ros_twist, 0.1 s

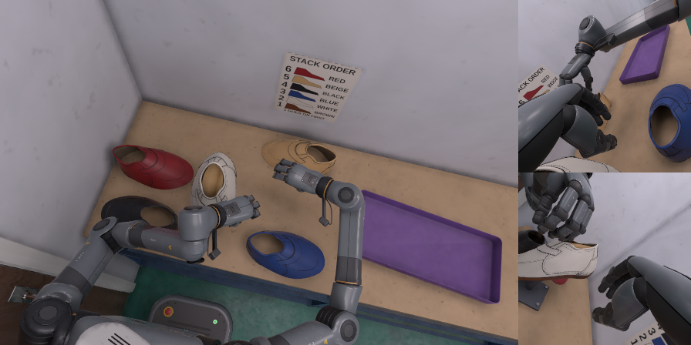R 608 -252 266, 34 43 -84, 14 86 49, 26, tips 17 26 124, 25 68 124, 6 68 124, -15 69 121. L 459 -162 260, 18 -13 -98, -61 76 -21, 26, tips 17 -26 124, 25 -68 124, 6 -68 125, -15 -69 121. Camera 190 -175 1221, 40 0 -92, 19 -98 9

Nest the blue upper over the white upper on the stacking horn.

right_twist: {linear: {x: 0.000, y: 0.000, z: 0.000}, angular: {x: 0.00, y: 0.00, z: 0.00}}
right_gripper: {position: 0.026}
right_thumb: {thumb_x: 0.000, thumb_y: 0.000, thumb_z: 0.000}
right_index: {index_x: 0.000, index_y: 0.000, index_z: 0.000}
right_middle: {middle_x: 0.000, middle_y: 0.000, middle_z: 0.000}
right_ring: {ring_x: 0.000, ring_y: 0.000, ring_z: 0.000}
left_twist: {linear: {x: -0.024, y: -0.079, z: -0.076}, angular: {x: -0.15, y: 0.11, z: 0.69}}
left_gripper: {position: 0.026}
left_thumb: {thumb_x: 0.000, thumb_y: 0.000, thumb_z: 0.000}
left_index: {index_x: 0.000, index_y: 0.000, index_z: 0.000}
left_middle: {middle_x: 0.000, middle_y: 0.000, middle_z: 0.000}
left_ring: {ring_x: 0.000, ring_y: 0.000, ring_z: 0.000}
